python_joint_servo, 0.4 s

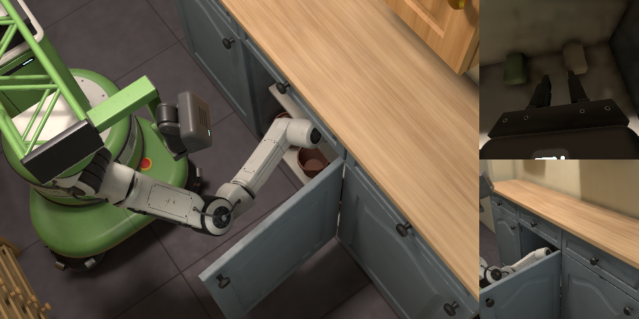R joints -40 40 -80 74 12 -39 -143, 440 692 60, 0 77 -64, 100 1 0, 35. Torso joints 119. Camera 1064 76 1793, -38 15 -91, 56 82 -10
arm.servo_j([-0.704, 0.703, -1.400, 1.295, 0.214, -0.687, -2.504])
arm.gripper.move(0.035)
torso.move(0.119)

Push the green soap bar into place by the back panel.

arm.servo_j([-0.846, 0.648, -1.362, 1.317, 0.086, -0.752, -2.404])
arm.gripper.move(0.077)
